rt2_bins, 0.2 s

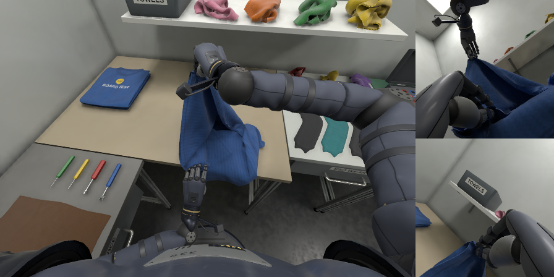R 584 28 318, 62 23 -75, 71 26 66, 0, tips 15 39 125, 21 49 125, 3 45 125, -13 47 121, -28 49 110. L 386 15 34, 95 -16 -26, -26 5 -97, 0, tips 15 -38 125, 22 -52 126, 2 -49 126, -13 -47 121, -28 -49 109. Base. Head 0 54. Camera 123 0 597, 58 0 -81, 0 -100 0

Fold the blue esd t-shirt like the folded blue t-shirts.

0 117 129 146 131 117 131 255 128 128 128 128 128 128 128 128 128 128 128 128 128 128 128 126 127 119 128 125 128 255 128 128 128 128 128 128 128 128 128 128 128 128 128 128 128 128 128 128 128 128
